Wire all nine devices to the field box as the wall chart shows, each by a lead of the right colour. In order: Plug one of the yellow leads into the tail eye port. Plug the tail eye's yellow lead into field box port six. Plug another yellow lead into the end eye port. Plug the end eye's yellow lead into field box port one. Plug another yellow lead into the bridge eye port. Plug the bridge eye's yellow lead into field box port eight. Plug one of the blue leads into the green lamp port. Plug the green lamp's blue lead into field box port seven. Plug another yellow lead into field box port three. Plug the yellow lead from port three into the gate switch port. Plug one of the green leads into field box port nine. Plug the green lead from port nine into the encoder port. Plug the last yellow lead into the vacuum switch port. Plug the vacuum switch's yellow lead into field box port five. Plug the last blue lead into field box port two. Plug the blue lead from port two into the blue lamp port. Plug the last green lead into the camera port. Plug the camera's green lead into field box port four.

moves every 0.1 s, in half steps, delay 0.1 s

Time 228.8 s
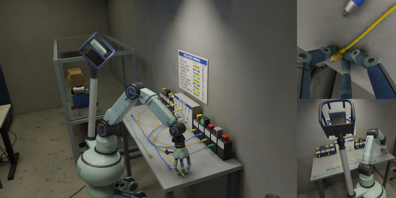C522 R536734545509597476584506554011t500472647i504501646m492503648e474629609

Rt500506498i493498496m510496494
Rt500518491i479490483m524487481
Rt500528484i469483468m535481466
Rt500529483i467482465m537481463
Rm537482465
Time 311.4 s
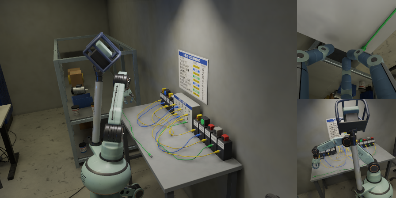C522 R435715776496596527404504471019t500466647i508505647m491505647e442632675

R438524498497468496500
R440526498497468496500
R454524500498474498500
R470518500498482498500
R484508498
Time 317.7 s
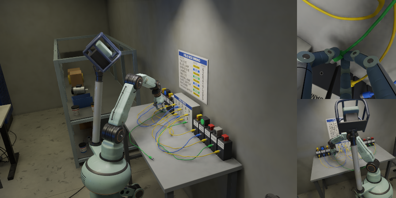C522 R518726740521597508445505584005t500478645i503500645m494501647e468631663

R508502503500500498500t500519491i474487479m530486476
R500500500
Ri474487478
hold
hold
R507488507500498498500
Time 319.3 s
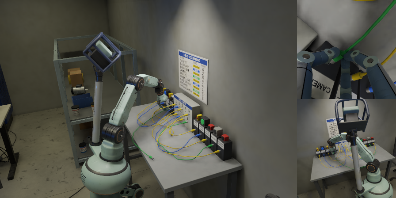C522 R524722743525596510442507581005t500478645i503500645m494501647e470634665

R510500503
R512500504
R515500506t500521490i472485476m531484474
R517500506t500524487i469484471m534483469
R519500507t500527485i466482466m536481464
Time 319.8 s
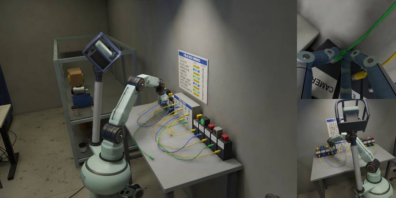C522 R526722744524597509442507581005t500478645i504501645m494501647e471635666

R517500506t500528484i465481464m537480462
R514502504
hold
hold
hold
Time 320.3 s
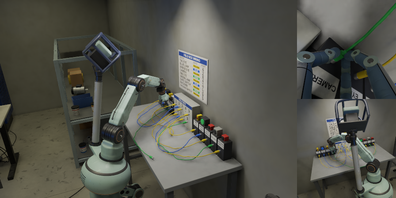C522 R527722744524597509443507582005t500479645i504501645m495501647e471636666

hold
R504502501
R498502500
R498502500
hold
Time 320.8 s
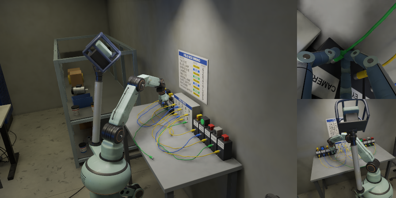C522 R527722744525596509443507582005t500478645i504500645m494501647e471635666

Rt500525487i468483469m535482467
Rt500520490i473486476m530485474
Rt500501498i489495493m514494491
Rt500483499i505504501m497504500
hold
Rt500483498
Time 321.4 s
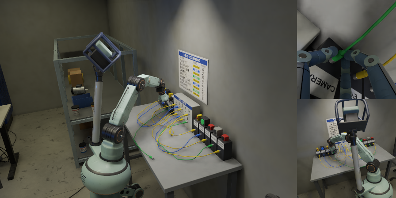C522 R527722744525596509442507581017t500466644i507502646m492504647e471635666

Rt500497501
Rt500504503
hold
Rt500504502
hold
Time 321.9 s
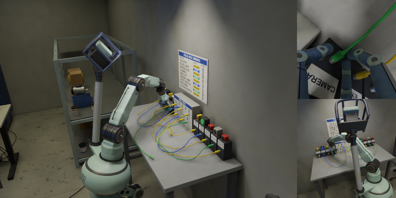C522 R527722744525596510442507581020t500465647i508504646m491505647e471635666

Rt500501500
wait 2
R494484497
R489466492
R484454484
R479450473
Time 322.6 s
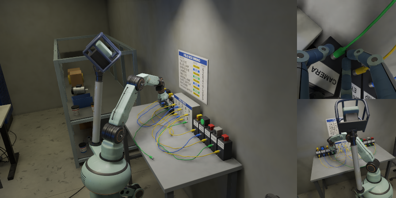C522 R525716743525596510442507581020t500466647i508504646m491505647e469632663

R473444460
R470440452
R468440449
R470444452
R477456463
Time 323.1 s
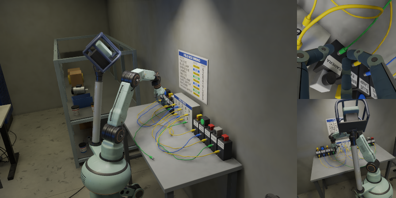C522 R517700730525596510442507581020t500466647i508504646m491505647e461620649

R483468474
R492484487
hold
hold
hold
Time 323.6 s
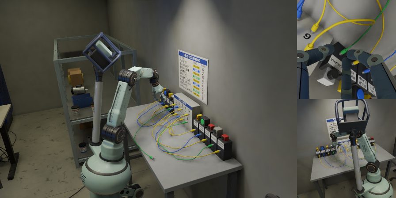C522 R515696727525596510442507581020t500466647i508504646m491505647e459618645

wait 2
B500502500
B501507500
B502513500
B502519500
B503524500
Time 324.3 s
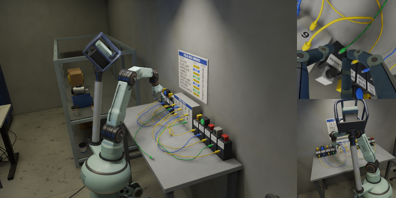C522 R513696730525596510442507581020t500466647i508504646m491505647e458618650

B504528500
B504531500
B504533500
B504535500
B504535500
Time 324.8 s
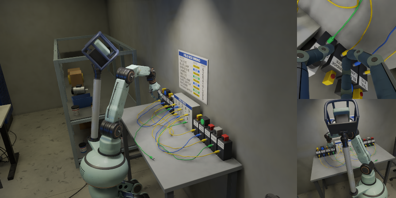C522 R507696746525596510442507581020t500466647i508504646m491505647e452618666

B504535500
R500500500 B504533500
B504530499
B504526499
B503522500
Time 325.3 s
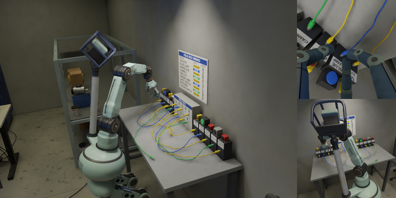C522 R501696763525596509443507582020t500466647i508504646m491505647e446618683

B502516500
B501510500
B501505500
hold
hold
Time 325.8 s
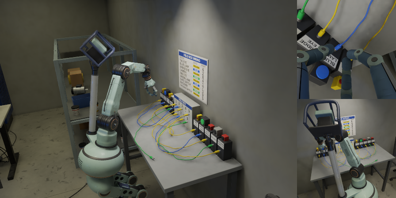C522 R499696769525596509442507582020t500466647i508504646m491505647e444618688

hold
hold
hold
R505502480500504500500
R510504455500510500500
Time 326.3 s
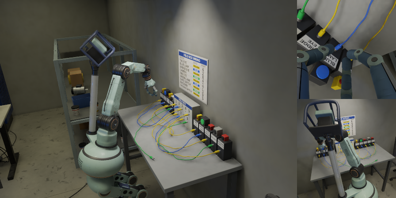C522 R500696767525596509443507582020t500466647i508504646m491505647e444617686

R515506429500514500500
R520508414500518500500
R523508404500522500500
R524508398500522502500
R524508398500522502500
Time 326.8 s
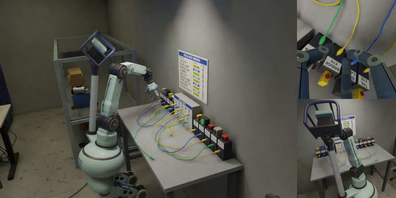C522 R505699744526596506458506591020t500466647i508504646m491505647e439612673

R523508400498522500500
R523508400498522500500
R524510398498522500500
R524510398498522500500
R524508398498522500500
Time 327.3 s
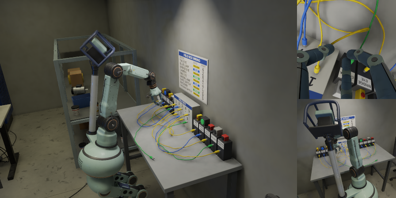C522 R511701716526597501478505597020t500466647i508504646m491505647e433609664

R524508398498522500500
R523510400498522502500
R523510400498522502500
R524508398498522500500
R524508398498522500500
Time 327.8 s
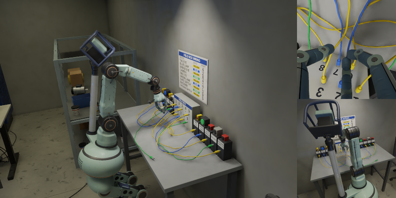C522 R517703688525597495498505600020t500466647i508504646m491505647e428608661

R524508398498522500500
R523508400498522500500
R522510398498524500500
R512510395498524500500
R502510395498522500500
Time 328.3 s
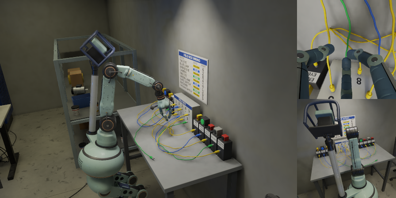C522 R522706660523597491520505598020t500466647i508504646m491505647e429608662

R489508398498520500500
R481508399498518500500
R471508401498518502500
R463508402498518502500
R458508404498518500500
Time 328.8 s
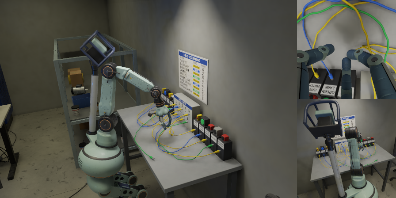C522 R516708633520597487536505593020t500466647i508504646m491505647e428608663

R456508405498518500500
R456510407498518502500
R456514407498518502500
R449524411498518502500
R445532414498520502500
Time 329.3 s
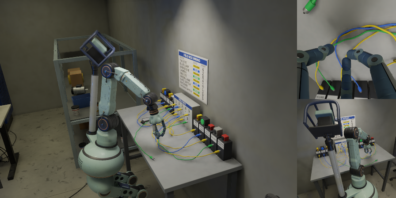C522 R503712608518597484552505586020t500466647i508504646m491505647e430608662

R444538422498520502500
R448542435498518502500
R458536452498514502500
R470526466500508502500
R482516481500504502500
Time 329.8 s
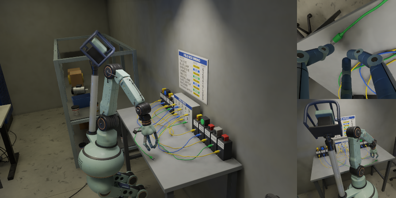C522 R490721592515597481563505577020t500466647i508504646m491505647e436609658

R495506495498502500500
hold
hold
R504518497
R507538495500502500500
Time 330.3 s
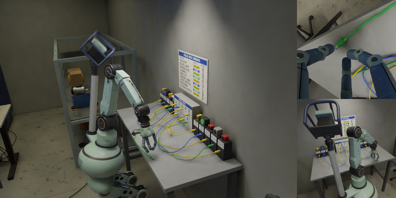C522 R490723591515597480564506577020t500466647i508504646m491505647e437609657

R505550495
R503550496
R502542498
R502530500
R500516502i501501501
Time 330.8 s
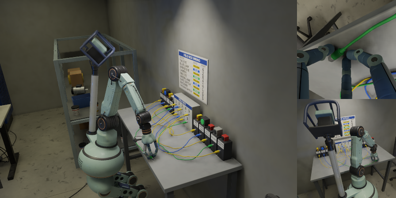C522 R491734590515597480564506576017t500466647i506503644m491505646e444611651

R498512502i505504504
R498512500i508507506m501501501
Rt500501500i509508506m502501501
Rt500505500i499500502m504498500
Rm505498500
Rt500505500
Rt500505500i499500501m505498499
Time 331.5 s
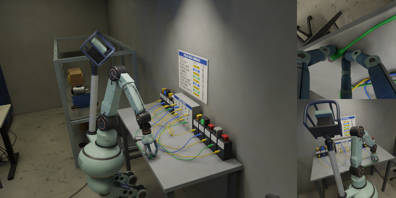C522 R491734591515597480564506576013t500470646i504501645m491504647e444611651

Rt500505500i499501501m505498499
Rt500511496i488494492m516492490
Rt500522489i475487479m529484476
Rt500530482i467481465m538479462
Rt500528484m537482464
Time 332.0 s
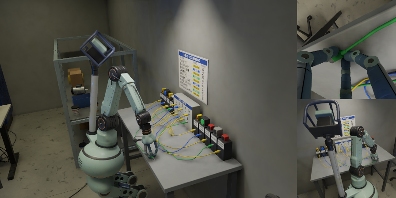C522 R491734591515597480564506576006t500476645i503501644m493501646e444611651

Rm537482465
Ri468482467
Rt500509495i482490485m523491484
Rt500484500i506504503m499504502
Rt500483499
Rt500482499m498506502
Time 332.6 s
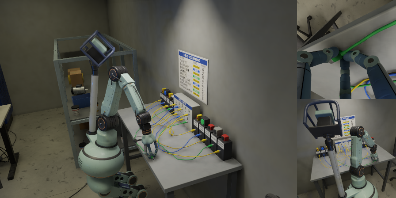C522 R491734591515597480564506576012t500470644i504499644m493501645e444611651

Rt500496500i506507504m498510503
Rt500507501i510511505m497513503
Rt500511501i514515507m497516504
R500512502502500502500i516516508m496517505
Rt500504500i516517508m497515505
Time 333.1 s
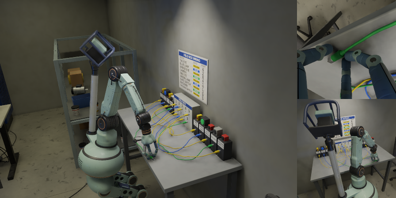C522 R491734590515597480564506576017t500467645i505503644m492507646e444611650

Ri517516507m497511504
R501514504
hold
hold
R502504502502502502500
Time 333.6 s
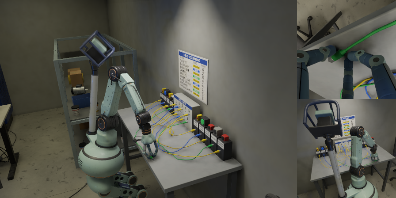C522 R491734590515597480564506576019t500470645i507507645m492510647e444611651

R502496500502504502500
R502496498500508502500i500494501m500490497
R502500500500510500500i497487500m502487497
R502508500i498483500m502490497
R502510498i496485498
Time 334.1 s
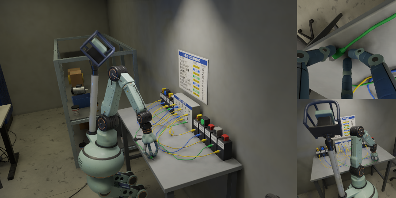C522 R491733590513597480569506573017t500470645i508500647m491505647e444611651

R500512500i497493498
R500514500t500501500i499503500
R498514500t500504499i503514501
Rt500507498i501519501m501500501
Rt500508497i501518500m501501502
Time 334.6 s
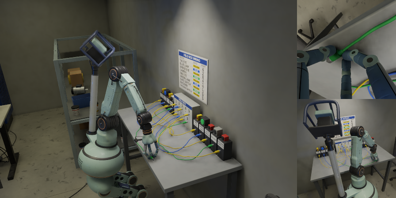C522 R491734590514597479569506572012t500472644i504502644m491505646e444611650

Rt500501499i504519501m502501502
Rt500496501i510515504m503501502
R498512498i514504507m504501502
R498512500
R500504500i504484503m498501500
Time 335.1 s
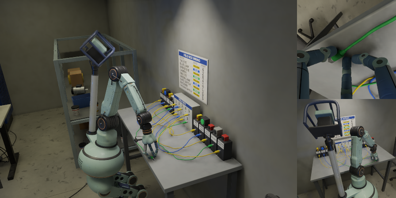C522 R492733590514597479569505573020t500471644i505516645m493504647e444611650

R500496498501502504500i499482501m496502499
R503496496500504502500i499481500m494503499
R504498497500504500500t500499501i501484499m499501499
R502502498t500498501i502500500m501499500
R500508500t500498501i503509500
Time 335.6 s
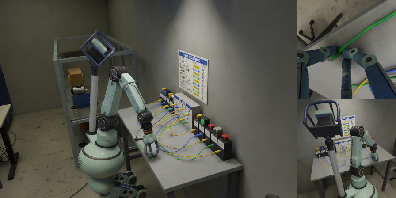C522 R492733589513597480570506571018t500469645i507494646m490506646e445611650

R500512500i501519500
R500514500t500499501i504515501
Ri507516503
Ri511513506m500500502
Rt500501499i511507506m500501502
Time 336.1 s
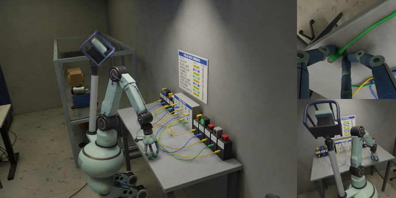C522 R492734589513597479570506571019t500468646i505509644m491505646e445611650

Ri509499506m500501503
Rt500503501i503495503m504498500
Ri502495503m504498500
Ri501495502
Rt500505500i500496501
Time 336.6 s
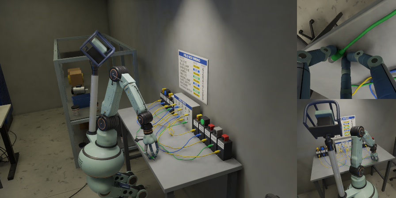C522 R493734590514597479570505571014t500471647i505506645m492503647e445611650

Rt500505500i499496501m504499499
Rt500505500
Rt500505500
Rt500510496i491492493m516493491
Rt500521489i478484480m529485477
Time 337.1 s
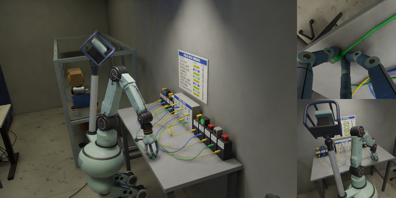C522 R493734590514597479570505571009t500477647i503504646m492503648e445611650

Rt500530481i468479465m539480461
hold
R496512499t500528483m538480462
R498494500t500527484i469481467
R498474500
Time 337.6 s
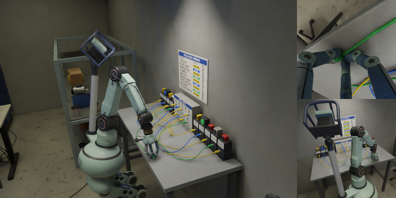C522 R492733590513597479570506571005t500480645i502503644m493502646e445611650

R504452503t500525486i470481470m537481465
R509440511t500520490i475485478m532484473
R518444529500490502500t500518491i477485480m530484475
R530452546500476502500t500520490i475484478m532484474
R540456562500468500500
